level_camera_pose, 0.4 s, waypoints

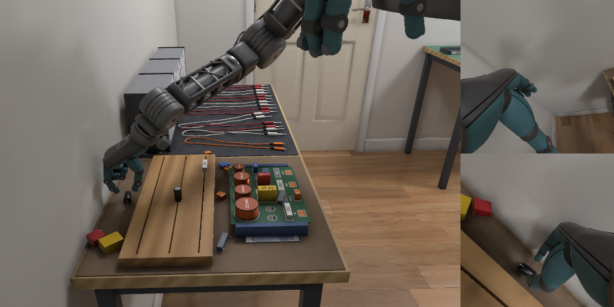R -255 478 763, -2 99 13, -98 0 -17, 15, tips 15 26 124, 15 69 125, 6 44 74, -10 40 66. L 118 55 339, 0 100 0, 90 0 43, 96, tips 15 12 123, 21 -106 124, 4 -106 125, -13 -107 122. Base. Camera 514, 0 45 89, 100 1 0
R436619441498599513402500483015t500500500i500500500m500500500r500500500 L529514335500600500590500543096t500500500i500500500m500500500r500500500 B500500500

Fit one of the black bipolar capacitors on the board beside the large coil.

R437624441498599513402500482015i500499500m500499500r500501499
